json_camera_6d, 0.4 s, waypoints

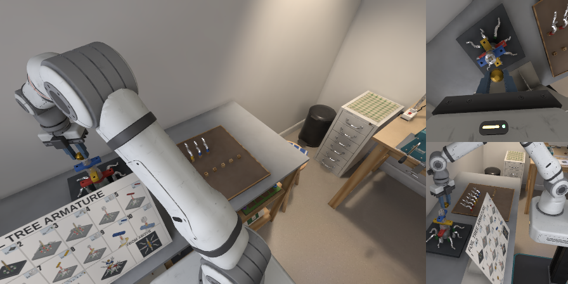R -450 43 692, 2 70 72, 99 -10 7, 28. Base. Camera 781, 0 -69 -72
{"arm": {"position": [-0.450, 0.043, 0.692], "rotation": [-0.125, -0.709, 0.694, 0.992, -0.103, 0.073], "gripper": 0.028}, "base": [0.000, 0.000, 0.000]}

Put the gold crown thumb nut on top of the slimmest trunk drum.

{"arm": {"position": [-0.460, 0.045, 0.699], "rotation": [-0.312, -0.682, 0.661, 0.950, -0.226, 0.216], "gripper": 0.001}, "base": [0.000, 0.000, 0.000]}
